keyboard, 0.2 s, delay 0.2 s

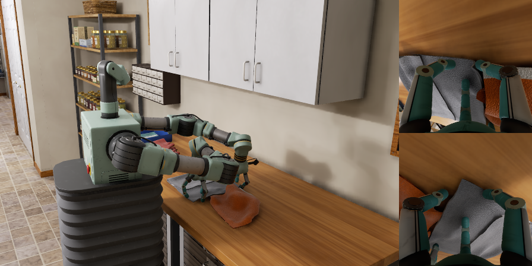R -6 748 1572, -2 100 4, -55 -5 84, 74, tips 0 -45 147, 39 23 146, -39 23 146. L 183 741 1683, -6 96 28, 76 23 -61, 44, tips 0 30 146, 26 -15 147, -26 -15 146. Base. Camera 765, 0 28 96, 100 -1 0

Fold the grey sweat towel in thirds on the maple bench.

R> w1 x10 thumb 0 5 0 index -4 -3 0 middle 4 -2 0 L> d1 f1 s2 x8 thumb 0 -5 0 index -4 2 0 middle 4 2 0
